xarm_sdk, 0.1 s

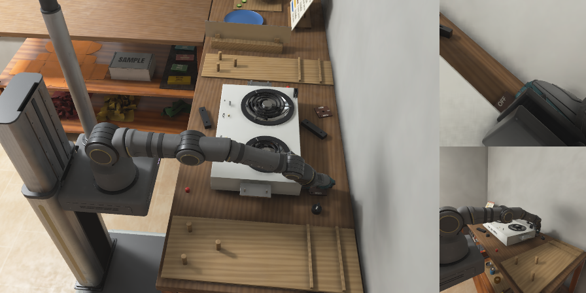R 735 64 2, 2 21 -98, 100 9 4, 33, tips 14 8 92, 13 71 92, 5 37 56. Base. Camera 480 -794 1140, -6 67 -74, 100 9 0
arm.set_servo_cartesian([735.5, 64.1, 2.3, 177.9, -11.9, 95.8])
arm.set_gripper_position(351)
arm.move_thumb(13.8, 8.0, 92.1)
arm.move_index(12.7, 71.0, 92.3)
arm.move_middle(5.0, 36.7, 56.1)
base.move(0.0, 0.0, 0.0)

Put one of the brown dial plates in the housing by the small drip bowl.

arm.set_servo_cartesian([735.6, 64.5, 4.3, 177.8, -11.9, 95.8])
arm.set_gripper_position(194)
arm.move_thumb(12.7, 18.0, 91.2)
arm.move_index(13.8, 60.0, 90.3)
arm.move_middle(5.0, 36.6, 55.1)
base.move(0.0, 0.1, 0.0)
